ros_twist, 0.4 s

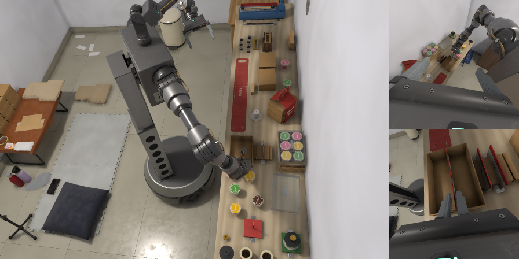R 295 -527 869, 36 61 -71, 87 -50 1, 14. L 311 -98 1378, -3 -87 -50, -99 10 -11, 110. Camera -107 -1326 2461, 13 57 -81, 91 -39 -13

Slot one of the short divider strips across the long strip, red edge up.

right_twist: {linear: {x: 0.134, y: -0.033, z: 0.097}, angular: {x: 0.18, y: -0.09, z: -0.03}}
right_gripper: {position: 0.022}
left_twist: {linear: {x: 0.000, y: 0.000, z: 0.000}, angular: {x: 0.00, y: 0.00, z: 0.00}}
left_gripper: {position: 0.110}
